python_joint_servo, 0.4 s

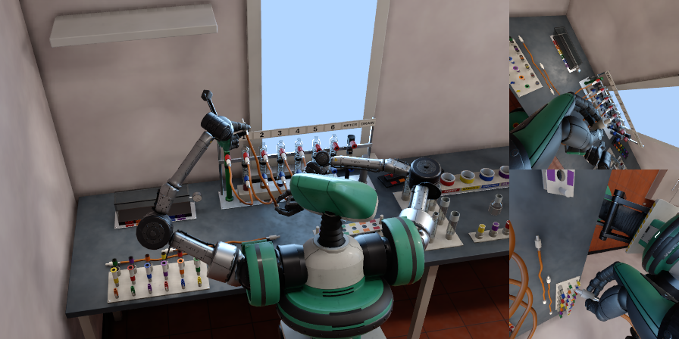R joints 116 37 -98 104 -37 61 3, 434 75 224, 15 92 -36, -76 -13 -64, 9, tips 15 32 124, 24 57 126, 7 56 125, -10 42 56, -22 42 51. L joints 151 65 -82 107 -71 88 -33, 460 183 536, 50 -81 -31, -44 -55 71, 10, tips 15 -33 125, 25 -58 125, 6 -58 125, -10 -43 56, -22 -42 51. Torso joints 173. Base. Camera -981 375 1520, 78 -12 -62, -17 -99 -2
right.servo_j([2.031, 0.649, -1.713, 1.819, -0.653, 1.057, 0.056])
right.gripper.move(0.009)
right.move_thumb(0.015, 0.032, 0.124)
right.move_index(0.024, 0.057, 0.126)
right.move_middle(0.007, 0.056, 0.125)
right.move_ring(-0.010, 0.042, 0.056)
right.move_little(-0.022, 0.042, 0.051)
left.servo_j([2.633, 1.141, -1.426, 1.871, -1.243, 1.544, -0.576])
left.gripper.move(0.010)
left.move_thumb(0.015, -0.033, 0.125)
left.move_index(0.025, -0.058, 0.125)
left.move_middle(0.006, -0.058, 0.125)
left.move_ring(-0.010, -0.043, 0.056)
left.move_little(-0.022, -0.042, 0.051)
torso.move(0.173)
base.move(0.000, 0.000, 0.000)

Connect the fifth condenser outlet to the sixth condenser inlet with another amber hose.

right.servo_j([2.155, 0.608, -1.741, 1.820, -0.811, 1.165, 0.025])
right.gripper.move(0.000)
right.move_thumb(0.017, 0.052, 0.117)
right.move_index(0.022, 0.044, 0.121)
right.move_middle(0.006, 0.049, 0.121)
right.move_ring(-0.011, 0.042, 0.056)
left.servo_j([2.650, 1.062, -1.455, 1.873, -1.246, 1.685, -0.489])
left.gripper.move(0.001)
left.move_thumb(0.018, -0.048, 0.120)
left.move_index(0.023, -0.051, 0.123)
left.move_middle(0.006, -0.051, 0.122)
left.move_little(-0.021, -0.042, 0.051)
